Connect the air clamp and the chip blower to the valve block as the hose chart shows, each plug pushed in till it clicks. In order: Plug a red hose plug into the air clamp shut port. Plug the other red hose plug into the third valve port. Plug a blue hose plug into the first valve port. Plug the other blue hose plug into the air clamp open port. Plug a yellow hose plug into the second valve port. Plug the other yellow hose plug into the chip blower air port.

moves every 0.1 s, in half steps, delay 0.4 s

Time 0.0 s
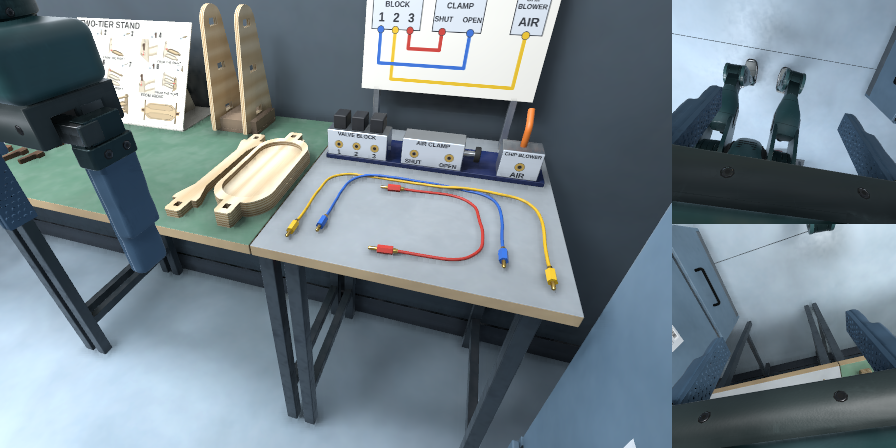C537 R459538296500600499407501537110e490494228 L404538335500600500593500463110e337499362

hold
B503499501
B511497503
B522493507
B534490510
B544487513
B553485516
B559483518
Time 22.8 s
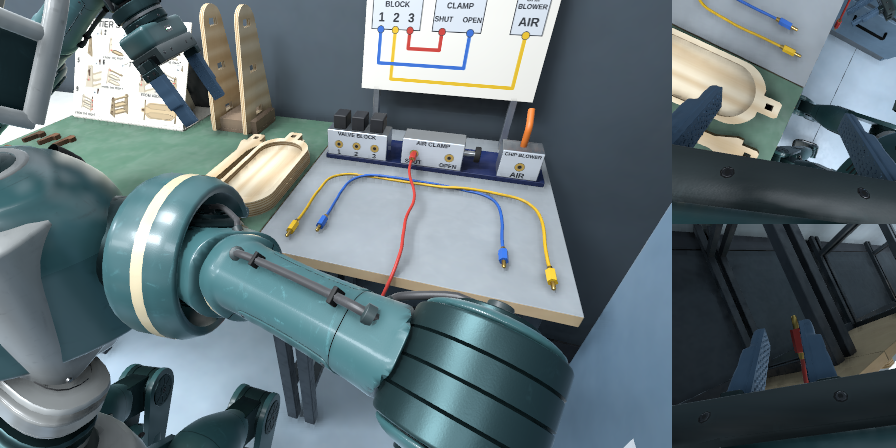C537 R520640342454552572411478460029e520547275 L449550394544590496491500400110e366540421

R489500521
R493500514
R495500510
hold
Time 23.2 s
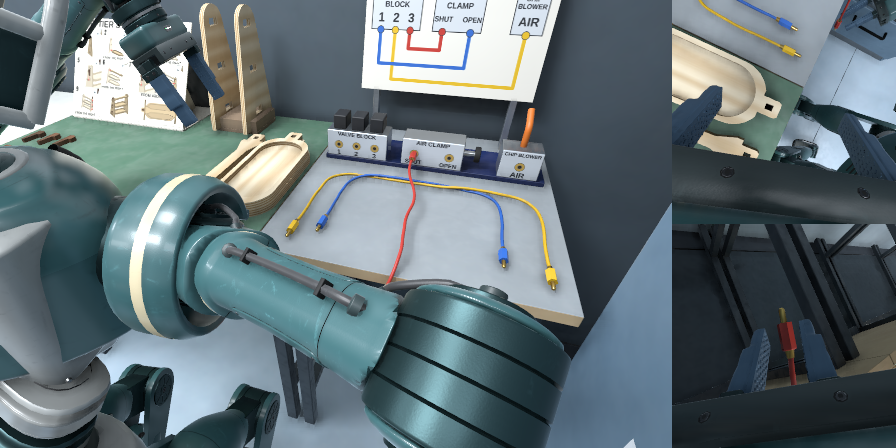C537 R515638347457554572410480462029e519544274 L449550394544590496491500400110e366540421

hold
R500500500500500500471
hold
hold
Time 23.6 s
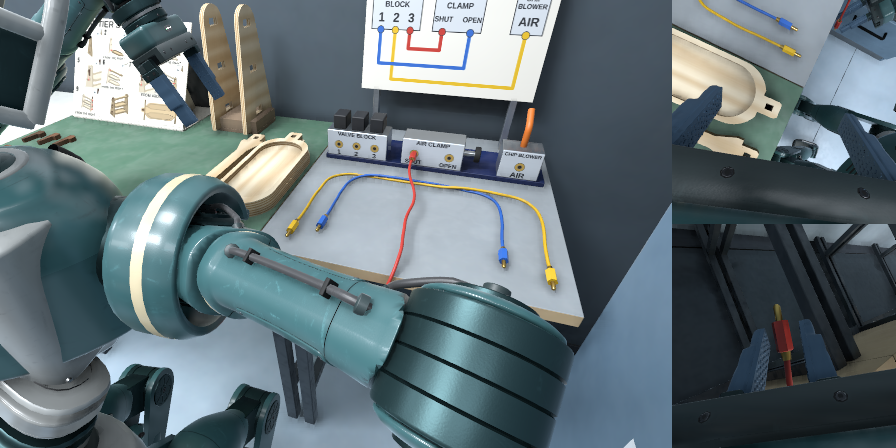C537 R514638350457554572410479462029e519545275 L449550394544590496491500400110e366540421

hold
hold
hold
hold
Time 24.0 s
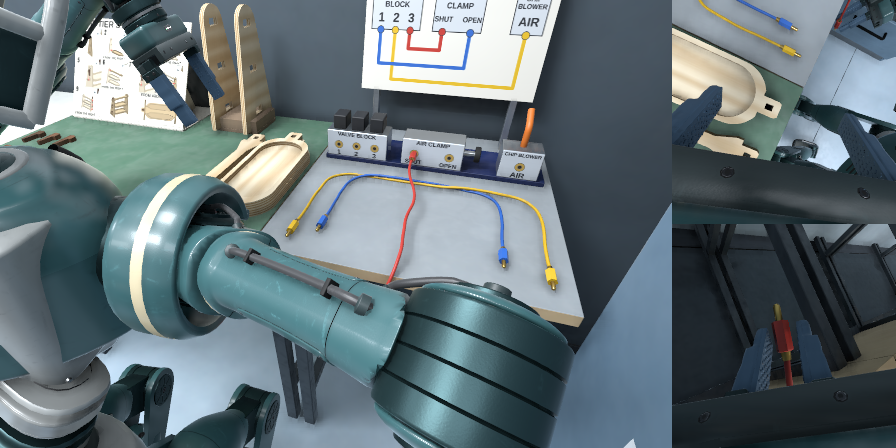C537 R513638351457554572410479462020e520545275 L449550394544590496491500400110e366540421

hold
R499492488
R497482474500498500500
R498460456500492498500
R497442444502484498500
R499426446502472496500e458444494
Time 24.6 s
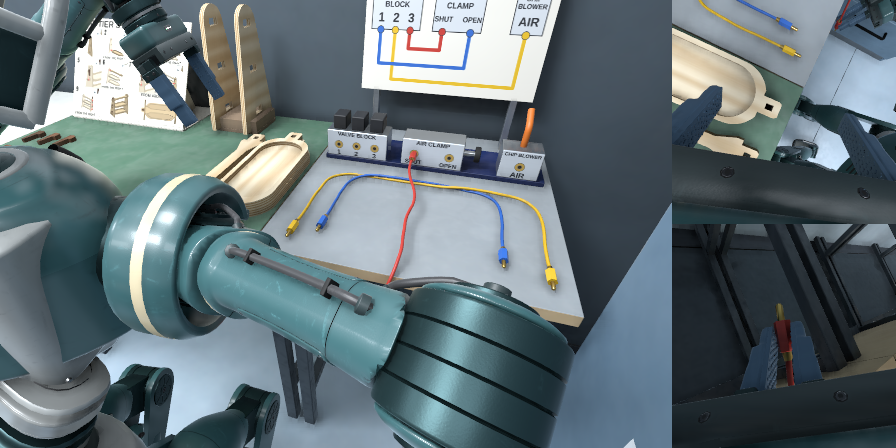C537 R513638351457554572410479462014e520545275 L449550394544590496491500400110e366540421

R502420456504462494500
R505418474502452492500
R509420490501446490500
R514424507499444486500
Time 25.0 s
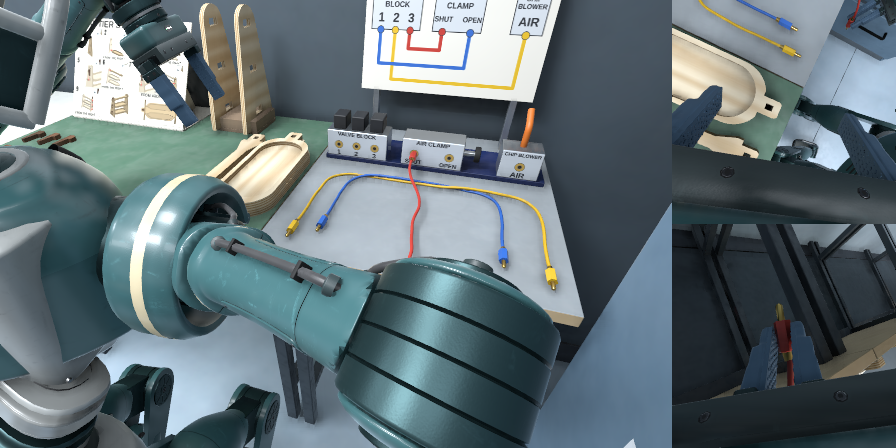C537 R513631342454554570412480457014e514537273 L449550394544590496491500400110e366540421

R517430519497446480500
R518438533493446474500
R518446541494446470500
R519456549494448466500e518486537
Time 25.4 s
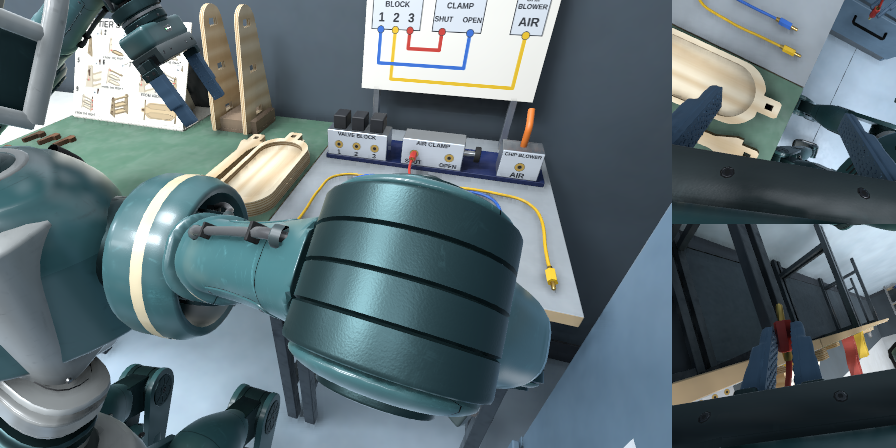C537 R514614336437557553429486431014e509527276 L449550394544590496491500400110e366540421

R521464553498450462500
R521470559502452462500
R520474565504452464500
R520478569508452464500
